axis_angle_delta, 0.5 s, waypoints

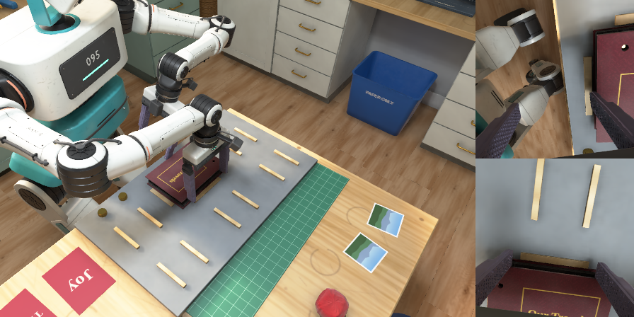R 455 -10 59, -1 0 -100, -26 -97 0, 122. L 250 48 69, -19 -27 -94, 96 -26 -12, 103. Base. Camera 774 -610 880, -25 64 -73, 92 39 3

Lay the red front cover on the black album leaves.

right position: -0.4 0.2 -0.9; rotation: 0.32 0.94 0.15 0.9; gripper: 12.2
left position: 0.5 -0.2 -0.7; rotation: -0.21 -0.84 0.50 1.4; gripper: 10.4
base: 0.0 0.0 0.0
